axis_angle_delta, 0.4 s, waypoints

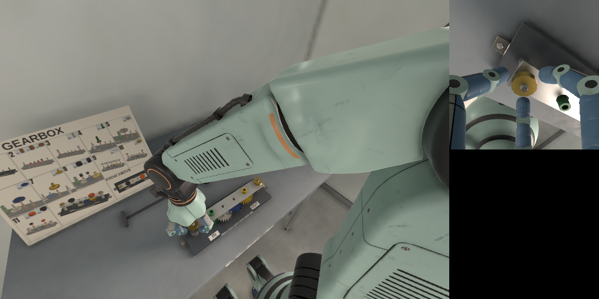R 262 110 82, -2 -1 -100, 3 -100 1, 40, tips 0 -28 146, 24 14 146, -25 13 147. Base. Camera 46 161 569, 58 -43 -69, -60 -80 0

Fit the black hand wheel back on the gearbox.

position: 0.0 0.0 1.1; gripper: 4.2; thumb: 0.0 -0.1 0.0; index: 0.2 0.1 0.0; middle: 0.1 0.1 0.0
base: 0.0 0.0 0.0
